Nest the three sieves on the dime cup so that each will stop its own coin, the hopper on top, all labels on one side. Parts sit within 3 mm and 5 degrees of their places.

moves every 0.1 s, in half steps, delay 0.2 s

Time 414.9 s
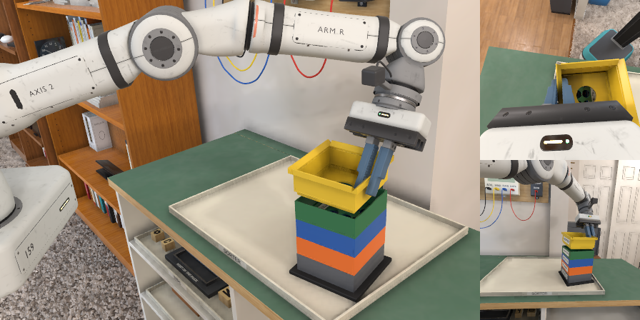C525 R537590404459583462425493565009e469530426

R501504494
R500502490
R500500490497500500500
R498502497492500499500
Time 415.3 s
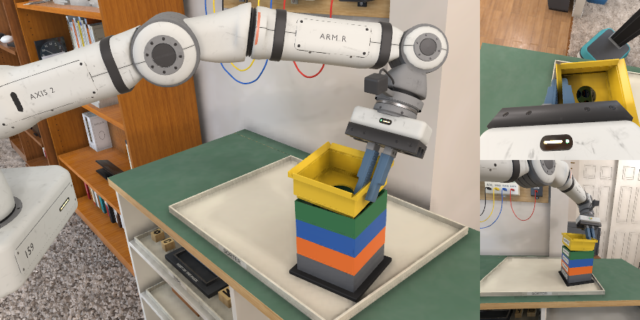C525 R537592404458583464425490565009e469532425

R500504503487500499500
R500506503488500501500
R500506503493500500500
R500502503
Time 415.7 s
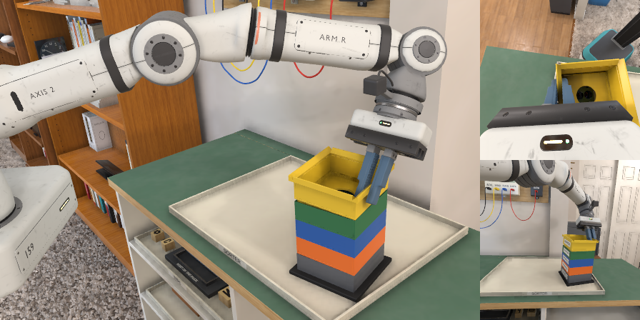C525 R537592403459582460425494566009e469532426

hold
R500502503
hold
hold
